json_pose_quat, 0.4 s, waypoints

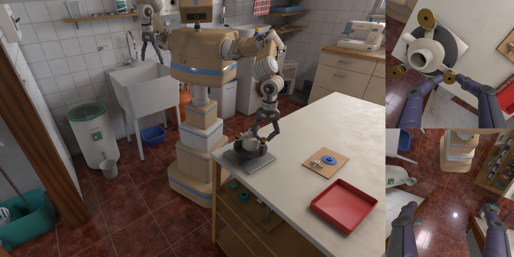R 337 -83 385, 0 0 -100, 0 100 0, 126, tips 0 -74 146, 0 74 147. L 388 603 155, 0 0 -100, -35 94 0, 21, tips 0 19 146, 0 -19 146. Base. Camera 1150 822 702, -66 -52 -55, -60 80 -5
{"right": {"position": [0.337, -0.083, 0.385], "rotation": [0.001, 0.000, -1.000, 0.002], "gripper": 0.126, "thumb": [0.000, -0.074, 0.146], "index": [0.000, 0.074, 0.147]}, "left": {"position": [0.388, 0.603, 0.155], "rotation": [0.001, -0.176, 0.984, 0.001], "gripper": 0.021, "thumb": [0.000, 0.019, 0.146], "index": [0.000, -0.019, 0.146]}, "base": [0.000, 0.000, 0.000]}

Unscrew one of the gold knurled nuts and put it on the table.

{"right": {"position": [0.336, -0.083, 0.384], "rotation": [0.001, 0.000, -1.000, 0.001]}, "left": {"position": [0.389, 0.603, 0.155], "rotation": [0.002, -0.588, 0.809, 0.001], "gripper": 0.007, "thumb": [0.000, 0.007, 0.141], "index": [0.000, -0.001, 0.138]}}
